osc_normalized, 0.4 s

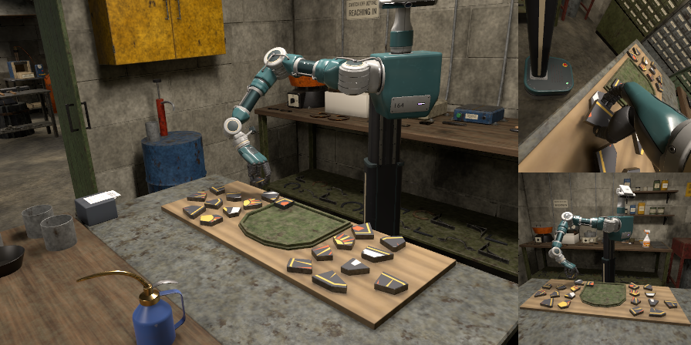R -3 -517 84, 0 -2 -100, 63 77 -1, 43, tips 15 17 124, 23 76 126, 6 73 125, -10 41 57, -22 42 52. Base. Camera 1536 -539 636, -95 2 -32, 4 100 -6

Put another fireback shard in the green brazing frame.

[0.343, 0.234, 0.008, 0.002, 0.004, 0.743, 0.40, 0.000, 0.000, 0.000, 0.000, 0.000, 0.000, 0.000, 0.000, 0.000, 0.000, 0.000, 0.000, -0.003, 0.004, -0.009, 0.000, 0.000, 0.000]
